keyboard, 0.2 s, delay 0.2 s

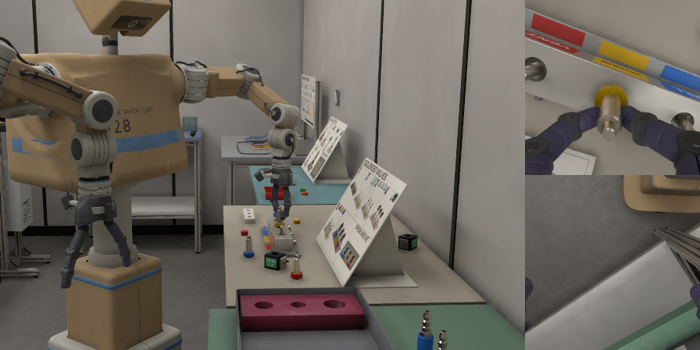R -309 409 1168, 0 100 -1, 57 0 82, 126, tips 0 -74 146, 0 74 147. L 60 488 1919, -1 100 -3, -45 2 89, 9, tips 0 11 144, 0 -14 146. Base. Camera 1426, 0 19 98, 100 -1 0

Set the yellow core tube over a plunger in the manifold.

L> e25 x9
